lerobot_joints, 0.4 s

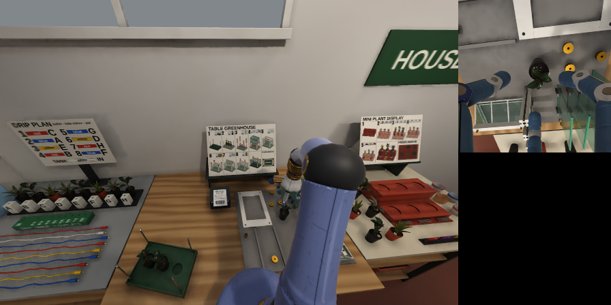R joints 22 25 -2 104 1 52 13, 474 -177 191, 0 0 -100, 80 -60 0, 67, tips 0 -42 146, 36 21 147, -36 21 147. Torso joints 584. Base. Camera 27 143 805, 81 -8 -58, -9 -100 0
{"j1.pos": 21.8, "j2.pos": 24.8, "j3.pos": -1.8, "j4.pos": 103.5, "j5.pos": 1.0, "j6.pos": 51.9, "j7.pos": 12.7, "grip.pos": 47, "thumb_x.pos": 0.0, "thumb_y.pos": -41.6, "thumb_z.pos": 146.4, "index_x.pos": 35.9, "index_y.pos": 21.0, "index_z.pos": 146.6, "middle_x.pos": -35.9, "middle_y.pos": 21.1, "middle_z.pos": 147.1, "t1.pos": 584.0, "forward.pos": 0.0, "left.pos": 0.0, "turn_left.pos": 0.0}

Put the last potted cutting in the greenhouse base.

{"j1.pos": 23.6, "j2.pos": 30.2, "j3.pos": -2.1, "j4.pos": 102.0, "j5.pos": 1.3, "j6.pos": 47.7, "j7.pos": 10.1, "grip.pos": 47, "thumb_x.pos": 0.0, "thumb_y.pos": -41.0, "thumb_z.pos": 146.3, "index_x.pos": 36.0, "index_y.pos": 21.0, "index_z.pos": 146.5, "middle_x.pos": -36.0, "middle_y.pos": 21.2, "middle_z.pos": 147.0, "t1.pos": 584.0, "forward.pos": 0.0, "left.pos": 0.0, "turn_left.pos": 0.0}
